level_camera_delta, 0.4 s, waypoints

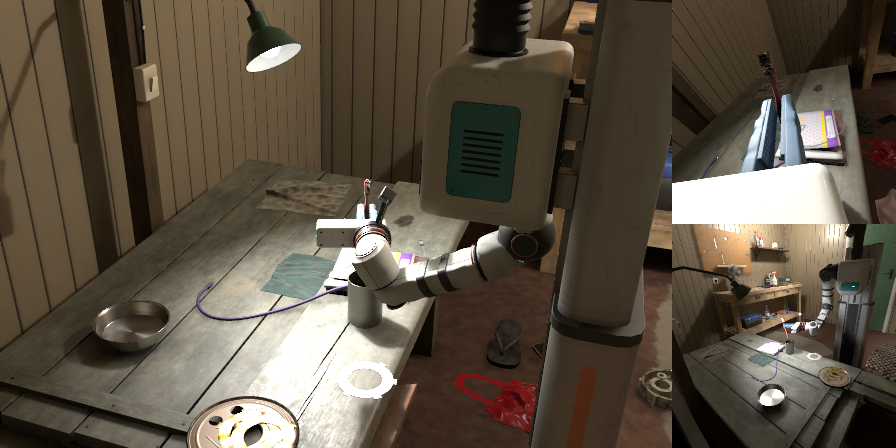R 68 614 1290, 0 0 100, 100 0 0, 11. Camera 851, 0 45 90, 100 0 0

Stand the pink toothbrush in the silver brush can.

R500549491500500500489
